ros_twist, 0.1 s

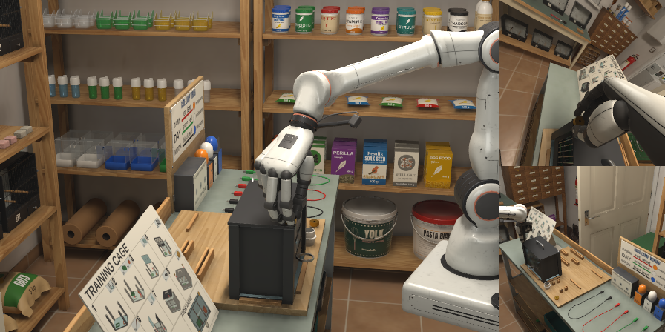R 401 327 242, -2 -1 -100, 10 99 -1, 17, tips 21 47 176, 33 85 177, 8 86 177, -14 58 82, -30 58 74. Base. Camera -323 1701 889, 49 -81 -32, -86 -52 -1

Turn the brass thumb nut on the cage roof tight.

twist: {linear: {x: -0.004, y: 0.001, z: 0.001}, angular: {x: 0.03, y: -0.01, z: -1.09}}
gripper: {position: 0.002}
thumb: {thumb_x: 0.000, thumb_y: -0.015, thumb_z: 0.010}
index: {index_x: 0.000, index_y: 0.000, index_z: 0.000}
middle: {middle_x: 0.000, middle_y: 0.000, middle_z: 0.000}
ring: {ring_x: 0.000, ring_y: 0.000, ring_z: 0.000}
little: {little_x: 0.000, little_y: 0.000, little_z: 0.000}
cmd_vel: {linear: {x: 0.000, y: 0.000}, angular: {z: 0.00}}
